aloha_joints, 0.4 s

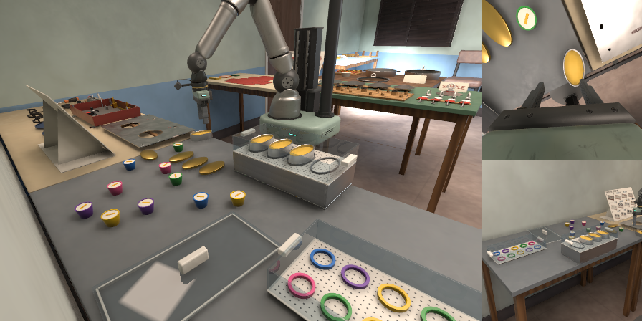R joints 47 17 24 125 -10 40 9, 401 -166 101, 0 1 -100, -41 -91 -1, 70. Torso joints 471. Base. Camera 1038 700 405, -63 -64 -43, -70 71 -4
[0.815, 0.296, 0.426, 2.175, -0.173, 0.705, 0.150, 0.64, 0.471, 0.000, 0.000, 0.000]

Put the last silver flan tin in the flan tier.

[0.865, 0.423, 0.403, 2.171, -0.282, 0.593, 0.062, 0.64, 0.471, 0.000, 0.000, 0.000]
